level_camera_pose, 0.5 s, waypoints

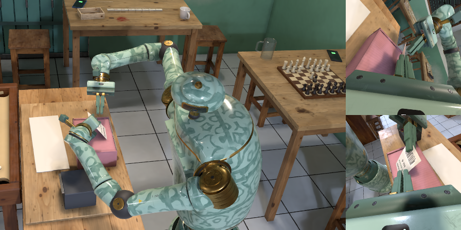R -167 1080 1547, 7 61 -79, -100 0 -9, 3. L -192 1076 1467, 8 31 95, 68 -71 17, 0. Base. Camera 1248, 7 57 82, 99 -12 0
R458770637507561421400500491003 L452769617508531595568429517000 B500500500

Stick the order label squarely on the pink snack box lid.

R465782625507561421400500492000 L447781616508531595568429517000
